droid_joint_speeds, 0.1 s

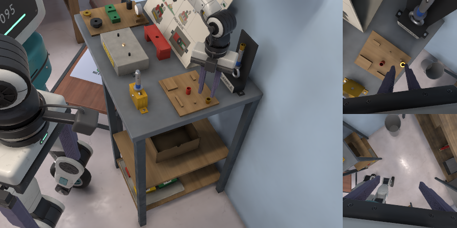R joints -15 137 28 112 -46 79 -145, 377 -285 333, 0 0 -100, 0 -100 0, 128. L joints 96 34 -119 69 -75 68 115, 564 270 64, -1 -1 -100, 100 -10 -1, 30. Torso joints 370. Base. Camera 599 -476 831, -12 62 -77, 96 26 6

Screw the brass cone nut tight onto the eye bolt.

[0.00, 0.00, 0.00, 0.00, 0.00, 0.00, 0.00, 0.00, -0.18, -0.09, 0.01, -0.19, -0.02, -0.10, -0.08, 0.77, 0.000, 0.000, 0.000, 0.00]
